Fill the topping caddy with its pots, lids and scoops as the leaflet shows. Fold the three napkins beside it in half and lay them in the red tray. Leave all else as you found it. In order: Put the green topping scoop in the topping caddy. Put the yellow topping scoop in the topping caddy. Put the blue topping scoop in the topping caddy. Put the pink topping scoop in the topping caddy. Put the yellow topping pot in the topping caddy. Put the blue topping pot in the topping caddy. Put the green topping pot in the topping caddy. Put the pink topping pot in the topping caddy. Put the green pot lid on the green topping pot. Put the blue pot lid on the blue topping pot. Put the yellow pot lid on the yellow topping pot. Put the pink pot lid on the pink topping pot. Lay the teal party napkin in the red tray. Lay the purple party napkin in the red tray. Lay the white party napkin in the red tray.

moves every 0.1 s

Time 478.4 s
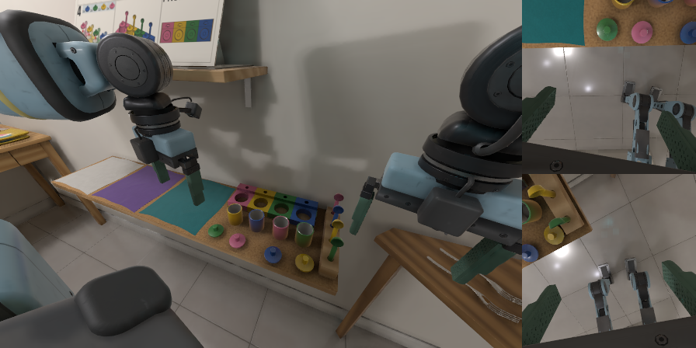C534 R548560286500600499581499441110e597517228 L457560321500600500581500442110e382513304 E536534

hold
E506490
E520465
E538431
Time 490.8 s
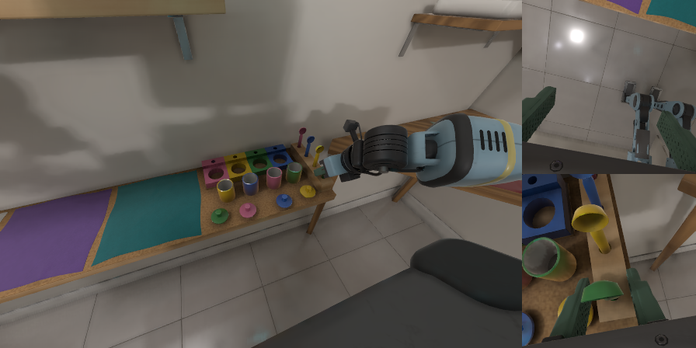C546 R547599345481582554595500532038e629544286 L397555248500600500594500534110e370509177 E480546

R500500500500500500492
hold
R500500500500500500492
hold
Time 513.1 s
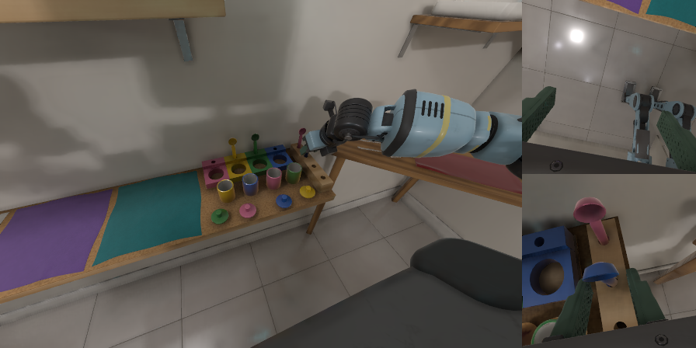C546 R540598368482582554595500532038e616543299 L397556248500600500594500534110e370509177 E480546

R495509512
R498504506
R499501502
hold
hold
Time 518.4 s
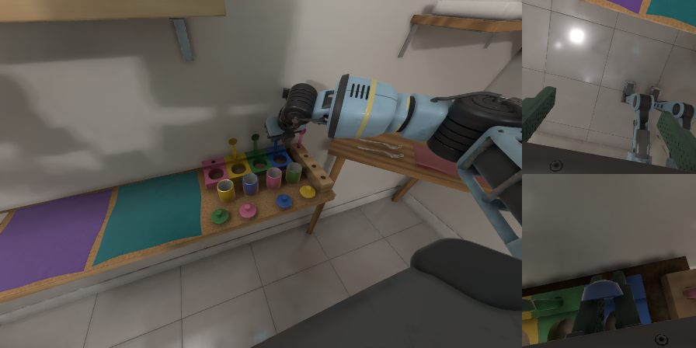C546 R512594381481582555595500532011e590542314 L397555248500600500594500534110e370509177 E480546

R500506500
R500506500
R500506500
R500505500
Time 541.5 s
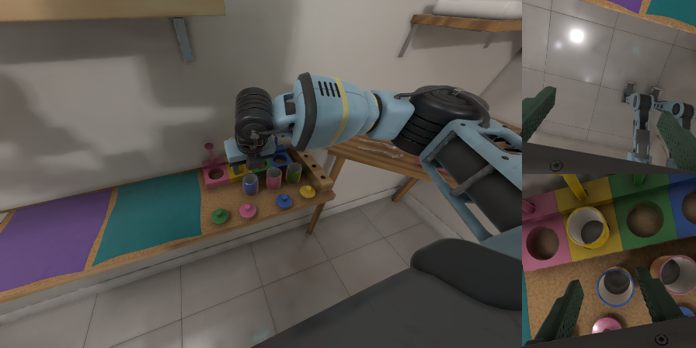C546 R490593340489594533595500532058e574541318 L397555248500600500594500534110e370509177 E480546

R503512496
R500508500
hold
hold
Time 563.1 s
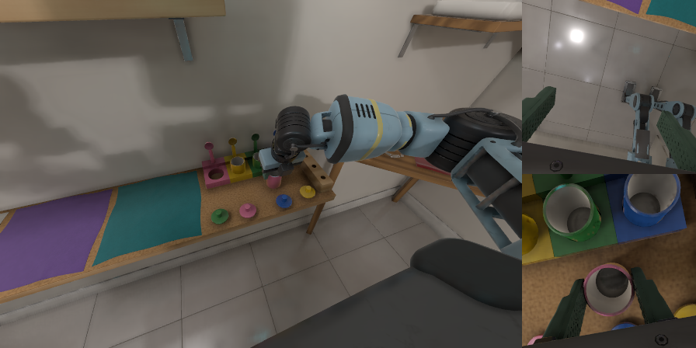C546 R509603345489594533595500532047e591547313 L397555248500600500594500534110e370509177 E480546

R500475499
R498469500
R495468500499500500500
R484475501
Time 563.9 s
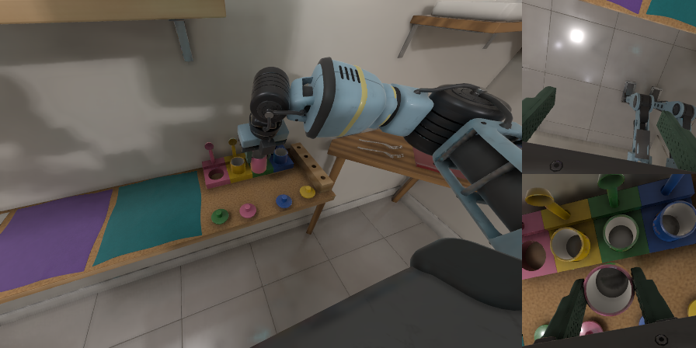C546 R495587347489594532595500532047e577540317 L397556248500600500594500534110e370509177 E480546

R464500504
R464500504
R463500504
R464500503
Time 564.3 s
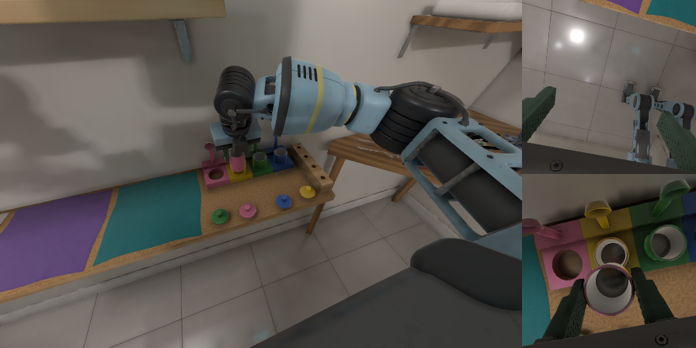C546 R479587349489594532595500532047e561540318 L397556248500600500594500534110e370509177 E480546

R464500503
R465502504
R467506504
R478514502
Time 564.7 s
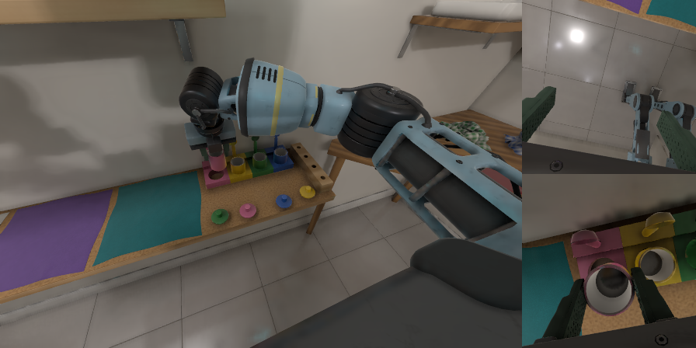C546 R464588350489594532595500532047e546540317 L397556248500600500594500534110e370509177 E480546

R491520501
R499519501
R500514500
hold
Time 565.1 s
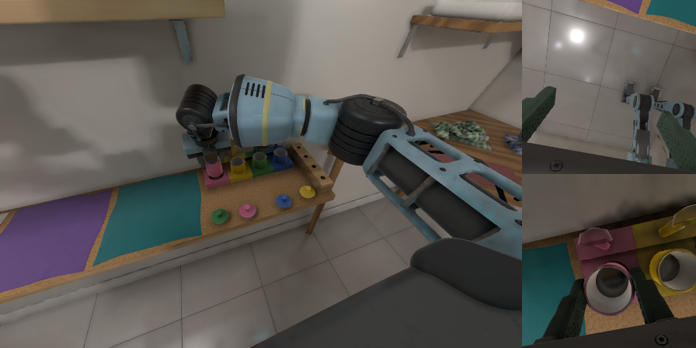C546 R462595350489594532595500532047e543544316 L397556248500600500594500534110e370509177 E480546

R500502500
hold
R500500500
hold
R500501500
R501502500
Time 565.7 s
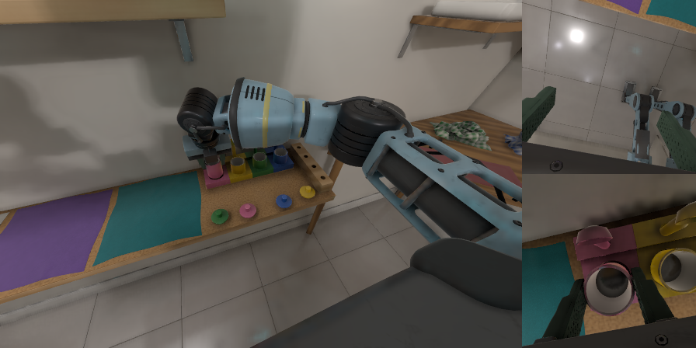C546 R462596350489594532595500532047e544544316 L397556248500600500594500534110e370509177 E480546

R501504500
R500505500
R500505500
R500505500
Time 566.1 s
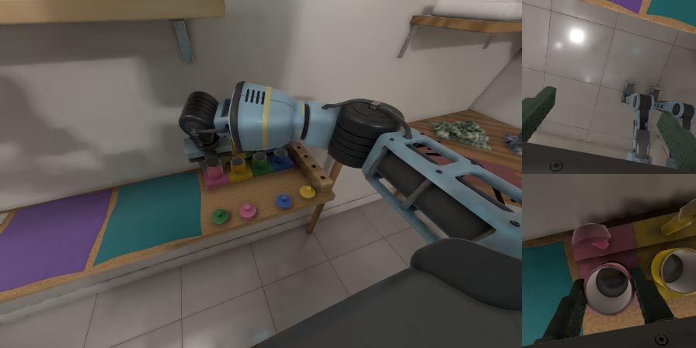C546 R462598350489594532595500532047e544545316 L397556248500600500594500534110e370509177 E480546

R500506500
R500506500
R500506500
R500505500
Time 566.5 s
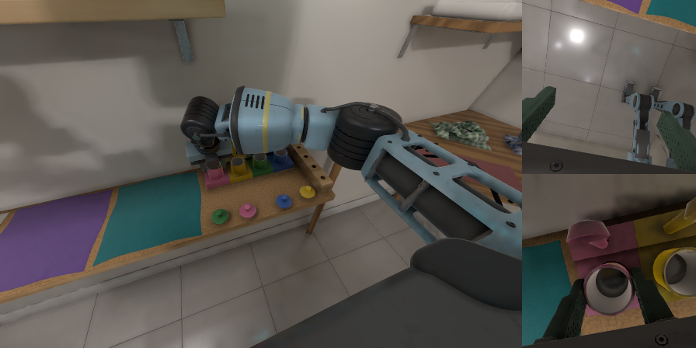C546 R462600350489594532595500532047e544547316 L397556248500600500594500534110e370509177 E480546

R500505500
R500505500
R500506500
R500506500
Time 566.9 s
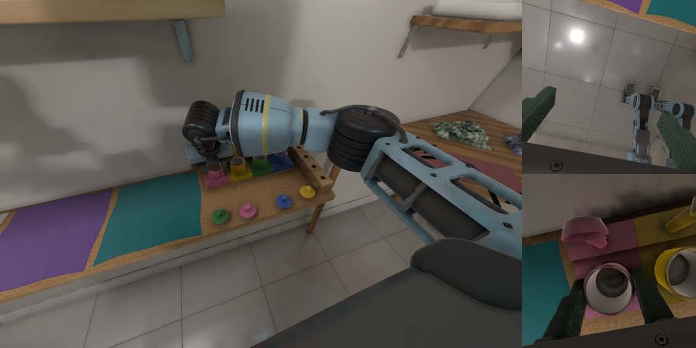C546 R462603351489594533595500532048e544548316 L397556248500600500594500534110e370509177 E480546

R500500500
hold
hold
hold
hold
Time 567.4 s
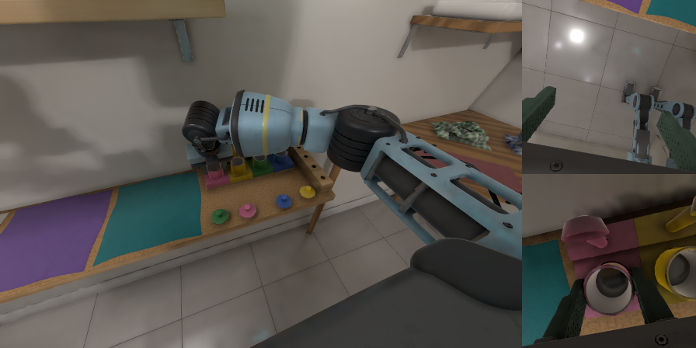C546 R462603350489594532595500532047e544548316 L397556248500600500594500534110e370509177 E480546

hold
R500500501500500500510
hold
R500500500
hold
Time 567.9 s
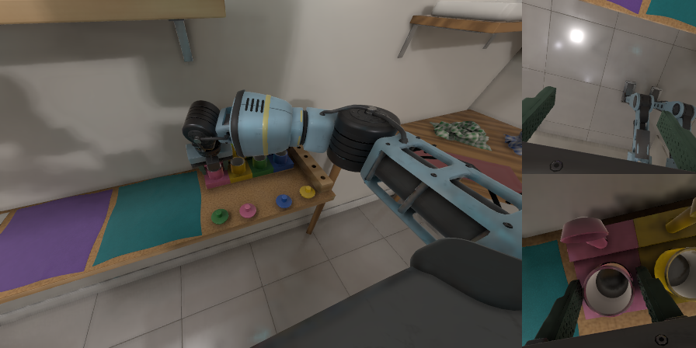C546 R462603351489594532595500532057e544548316 L397556248500600500594500534110e370509177 E480546

hold
hold
R500495500
R500488499
R501481497
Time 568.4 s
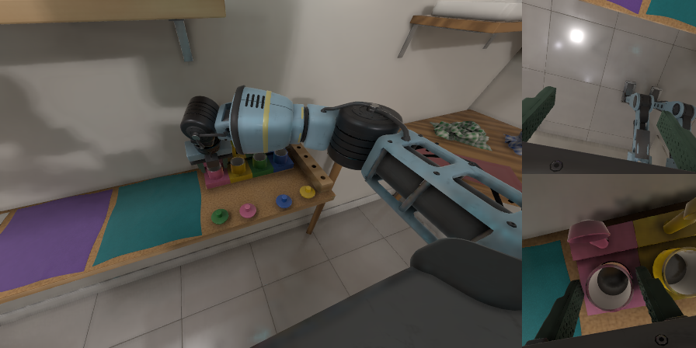C546 R462599350489594532595500532057e544546316 L397556248500600500594500534110e370509177 E480546

R502478494
R504483483497501499500
R507491471494501497500
R508499464493500497500
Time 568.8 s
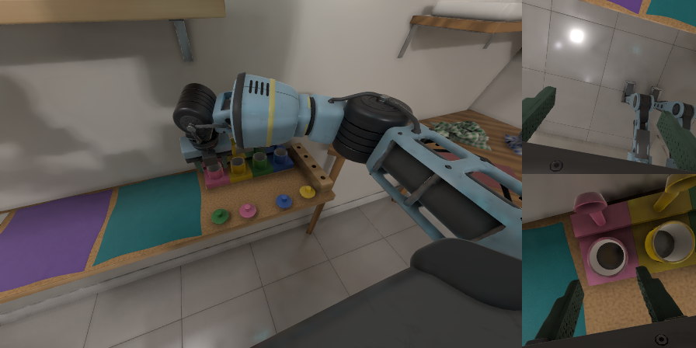C546 R464593341491596527595500531057e545543317 L397556248500600500594500534110e370509177 E480546

R508502462492500497500
R508503461492500497500
R509504461492500497500
R509506462492500497500
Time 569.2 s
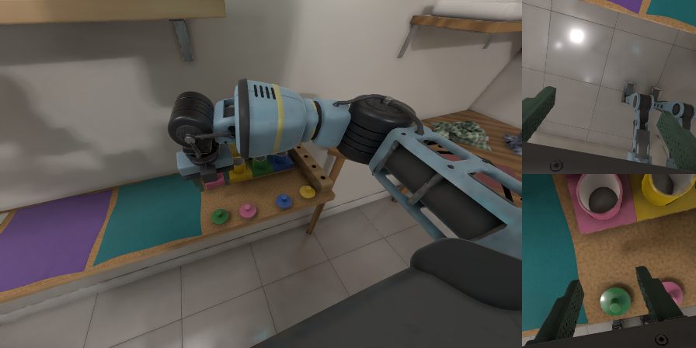C546 R468594325495599516595499531057e548544317 L397556248500600500594500534110e370509177 E480546

R508509465493500498500
R506514473495500499500
R504519483497500499500
R502518491
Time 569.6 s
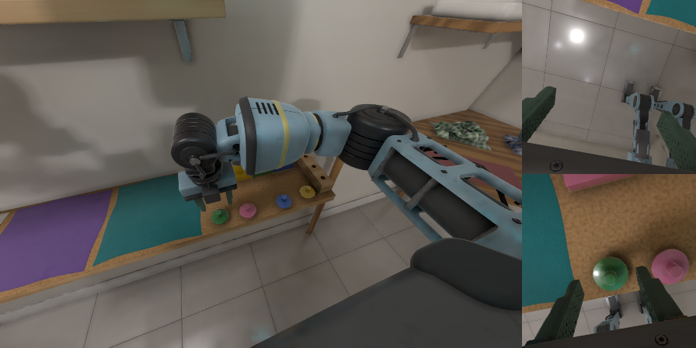C546 R470601315497599510595500531057e549548317 L397556248500600500594500534110e370509177 E480546

R501514495
R501508498
hold
hold
hold
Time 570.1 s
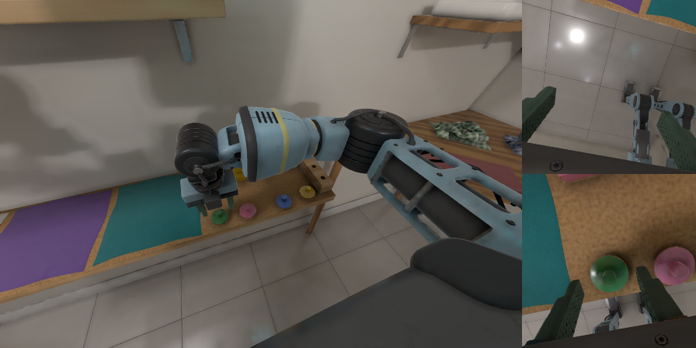C546 R470604314497599510595500531057e549550317 L397556248500600500594500534110e370509177 E480546

R499505500499500500496
R499511499
R500515499500499500496
R500514500
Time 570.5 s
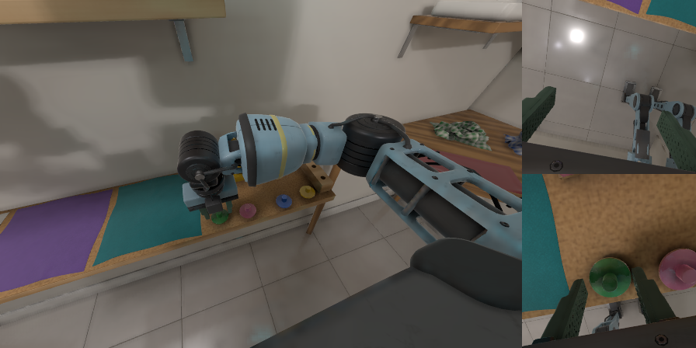C546 R470607313497599510595500532049e549552317 L397556248500600500594500534110e370509177 E480546

R500508500500500500496
hold
R500500500500500500496
hold
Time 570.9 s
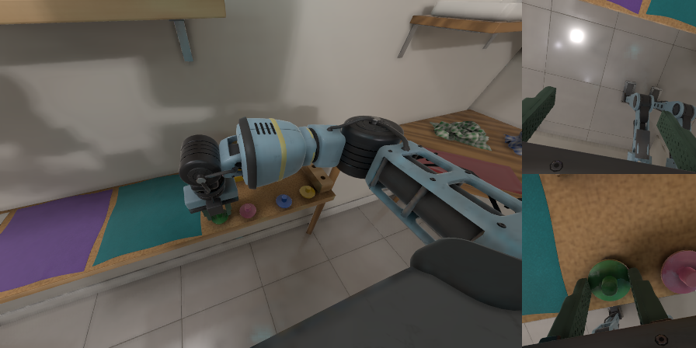C546 R470610313497599510595500532041e549553317 L397556248500600500594500534110e370509177 E480546

R500500500500500500496
hold
R500500500500500500463
hold
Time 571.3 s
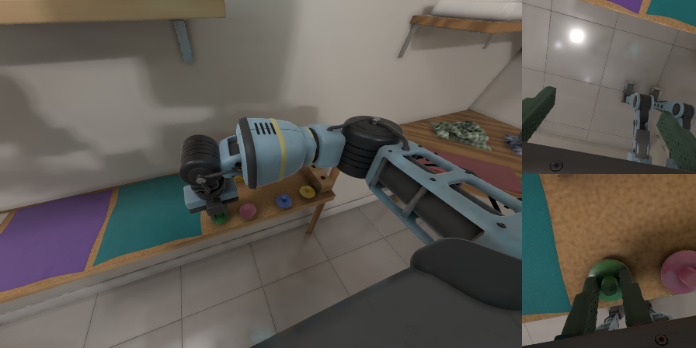C546 R470610313497599510595500532017e549553317 L397556248500600500594500534110e370509177 E480546

hold
hold
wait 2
R500494500
R500487500
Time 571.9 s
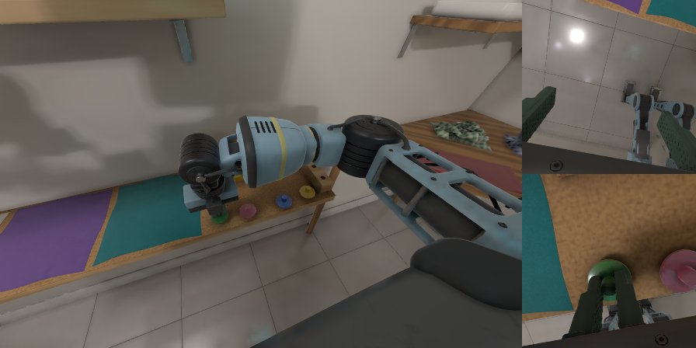C546 R470608313497599510595500532015e549553317 L397556248500600500594500534110e370509177 E480546

R502479502500500501500
R505474505
R513473513
R521477522
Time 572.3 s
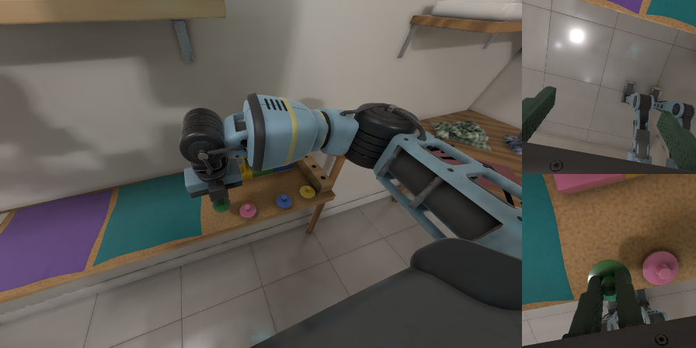C546 R474598317496599510595501532015e552547318 L397556248500600500594500534110e370509177 E480546

R526480527
R526481528
R526482528
R525482529
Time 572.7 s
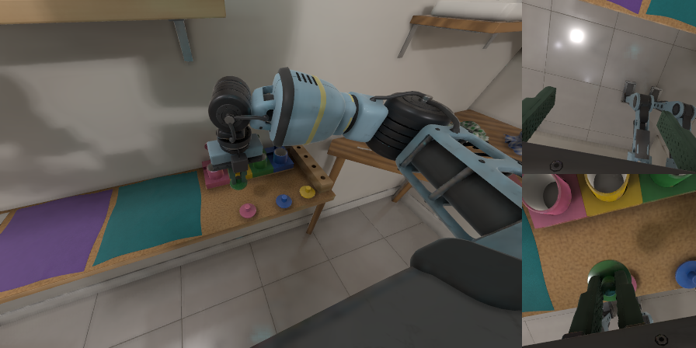C546 R484590328496599509595501532015e563543318 L397556248500600500594500534110e370509177 E480546

R523486532
R520491536
R516496539
R513498541
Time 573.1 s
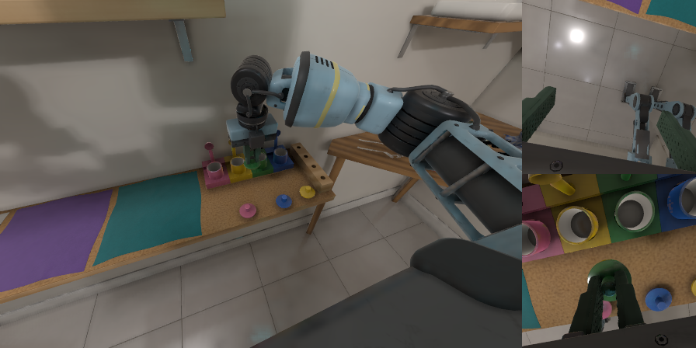C546 R493586345496600509595501532015e569542318 L397556248500600500594500534110e370509177 E480546

R511499541501500500500
R510500539
R509506532
R506512522
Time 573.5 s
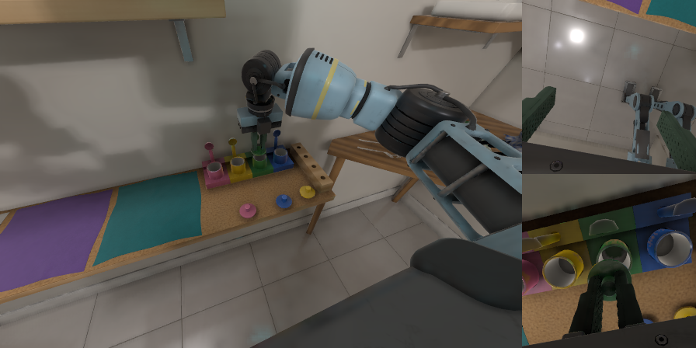C546 R498588360496599509595501532015e568542318 L397556248500600500594500534110e370509177 E480546

R503516512
R501515504
R500509500
hold
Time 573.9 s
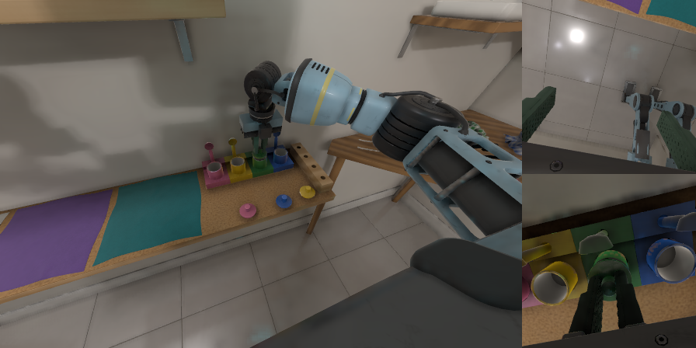C546 R498593362496599510595500532015e567544318 L397556248500600500594500534110e370509177 E480546

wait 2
R500501500
R500503500
R501504500
R500505500
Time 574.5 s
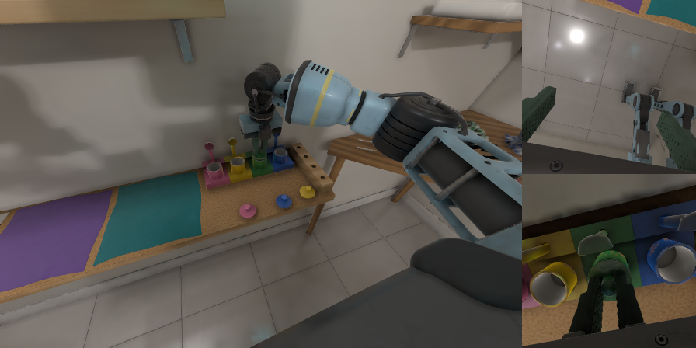C546 R498594362496599510595500532015e567545318 L397556248500600500594500534110e370509177 E480546

R500505500
R500505500
R500504500
R500504500
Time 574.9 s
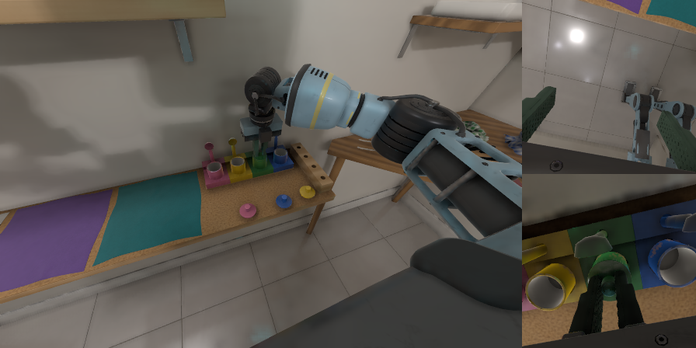C546 R498596362496599510595500532015e567546318 L397556248500600500594500534110e370509177 E480546

R500504500
R500506500
R500500500
hold
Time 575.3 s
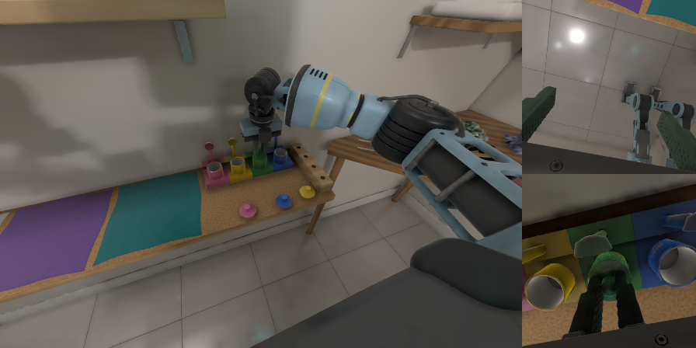C546 R498596362497599510595500532015e567546318 L397556248500600500594500534110e370509177 E480546

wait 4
R500501500
R500503500
R500506500
R500509500
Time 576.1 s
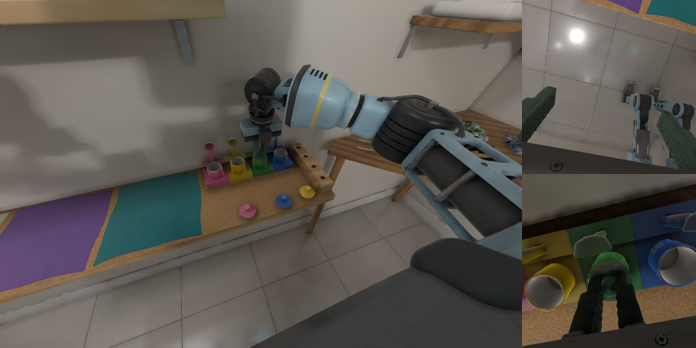C546 R498596362496599510595500532015e567546319 L397556248500600500594500534110e370509177 E480546

R500511500
R500512500
R500513500
R500514500
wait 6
R500506501499500500519
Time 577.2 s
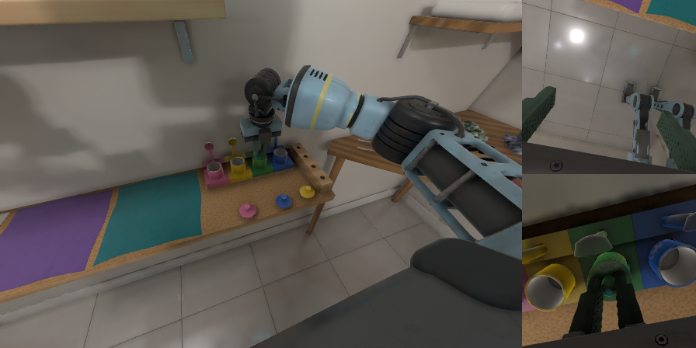C546 R498596362496599511595500532015e567546319 L397556248500600500594500534110e370509177 E480546

R500509500
R501511500
hold
hold
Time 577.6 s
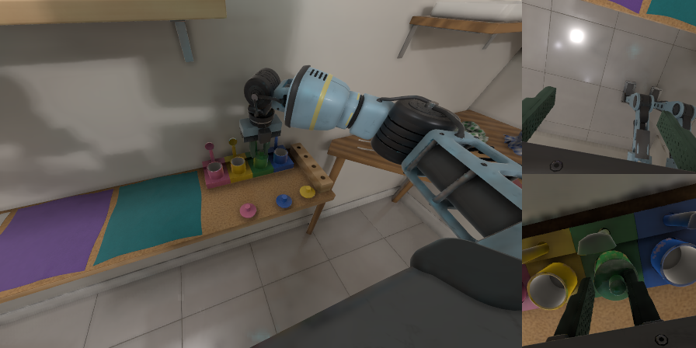C546 R498596362496599510595501532033e567546319 L397556248500600500594500534110e370509177 E480546

hold
hold
hold
R502504502
R502497501
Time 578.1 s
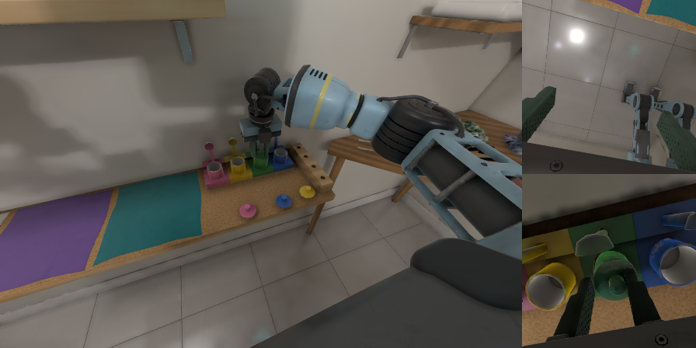C546 R498596362497599510595500532033e567546318 L397556248500600500594500534110e370509177 E480546

R503487498
R504478492500500500500
R511485480
R517498469
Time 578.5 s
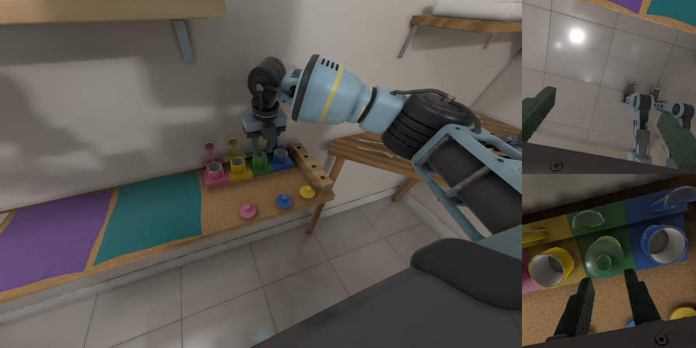C546 R502590356497599510595500532034e571543318 L397556248500600500594500534110e370509177 E480546

R522506464
R522506463
R522507462
R521508462
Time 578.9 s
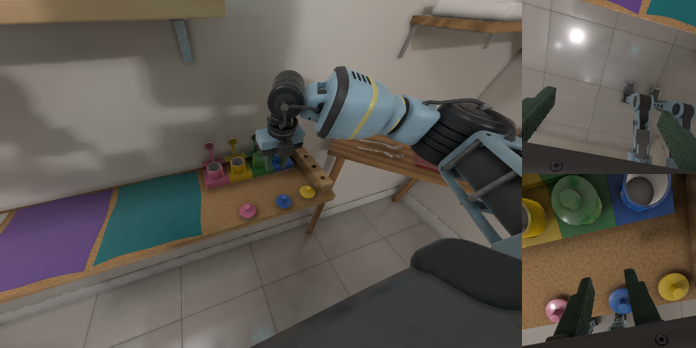C546 R511592340496599510595500532034e585546315 L397556248500600500594500534110e370509177 E480546

R519514464
R515520468
R511526476499500499500
R506526485
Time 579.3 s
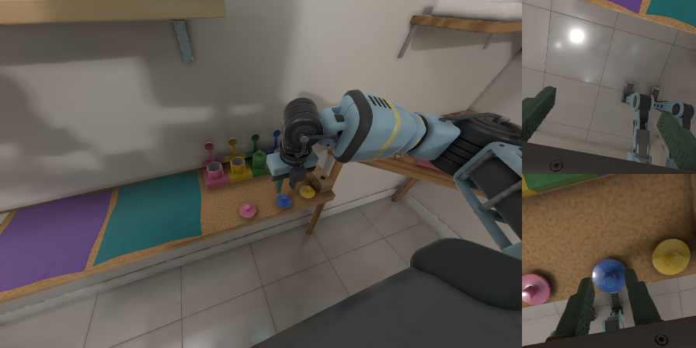C546 R516601328497599510595500532034e594550312 L397556248500600500594500534110e370509177 E480546

R502522493e503507498
R500517498e502505499
R500509500e500502500
hold
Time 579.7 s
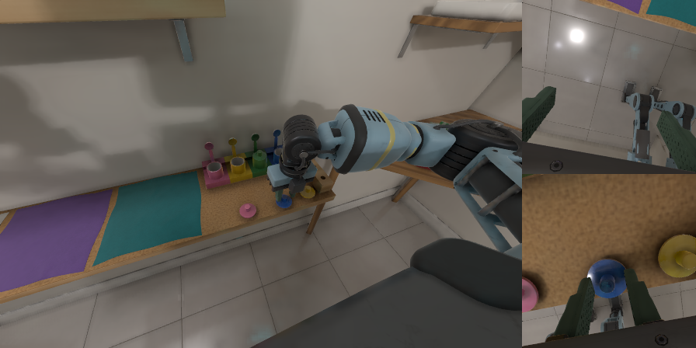C546 R517607326497600509595500532034e595552312 L397556248500600500594500534110e370509177 E480546

hold
hold
R499505500
R498510499501500501500
R498508499
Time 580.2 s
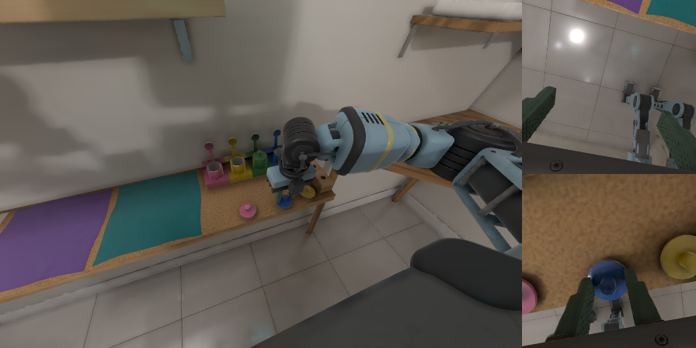C546 R516609326497599510595500532034e595553311 L397556248500600500594500534110e370509177 E480546

hold
hold
R500500500500500500466
hold
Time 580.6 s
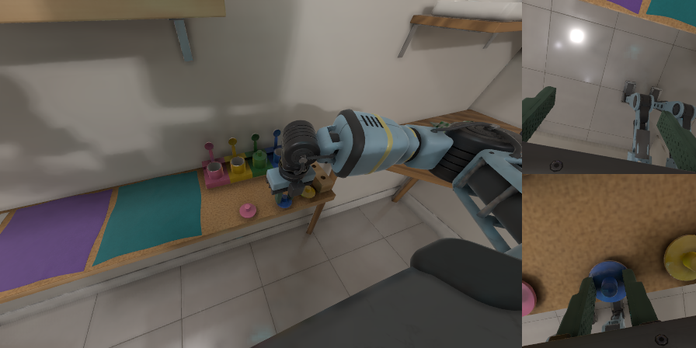C546 R516609326496599510595500532023e595553311 L397556248500600500594500534110e370509177 E480546

hold
hold
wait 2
R500495500
R500488500
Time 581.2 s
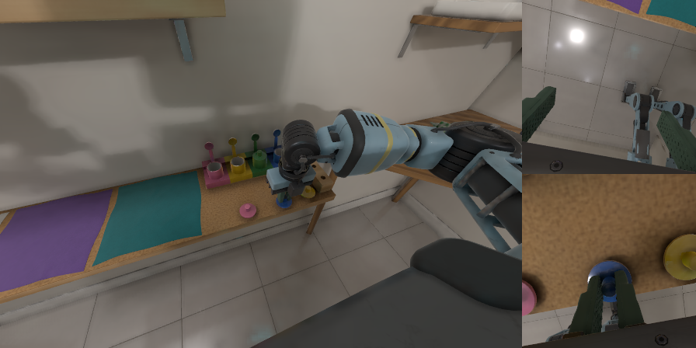C546 R516609326496599510595500532015e595553311 L397556248500600500594500534110e370509177 E480546

R500480501
R501475504500500499500
R504471513
R507471522
